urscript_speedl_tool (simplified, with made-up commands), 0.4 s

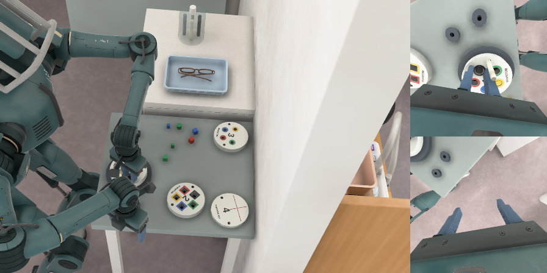R -122 1377 691, 1 100 1, 85 0 -53, 80. L -142 1478 932, 1 100 0, -82 1 57, 24. Base. Camera 2347, 5 80 60, 100 -7 0

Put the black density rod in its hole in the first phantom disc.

right: speedl(in_tool([0.000, 0.000, 0.000, 0.00, 0.00, 0.00]), a=5)
right: rq_move(69)
left: speedl(in_tool([-0.016, 0.018, -0.119, 0.00, 0.00, -0.04]), a=5)
left: rq_move(200)
set_base([0.000, 0.000, 0.000])
